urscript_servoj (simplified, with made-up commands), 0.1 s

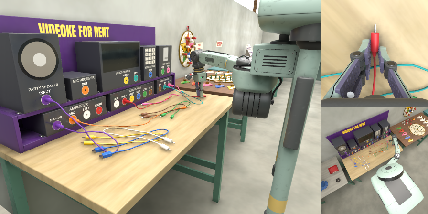R joints 82 99 -90 58 89 -97 109, 600 -552 25, -10 -11 -99, -73 69 0, 13. Torso joints 560. Base. Camera 130 733 369, 49 -82 -31, -86 -52 1
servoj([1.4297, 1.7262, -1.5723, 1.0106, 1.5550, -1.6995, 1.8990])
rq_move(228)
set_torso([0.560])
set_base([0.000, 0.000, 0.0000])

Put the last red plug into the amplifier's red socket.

servoj([1.4508, 1.7824, -1.5539, 1.0944, 1.6059, -1.7383, 1.9548])
rq_move(255)
set_base([0.000, 0.000, -0.0002])
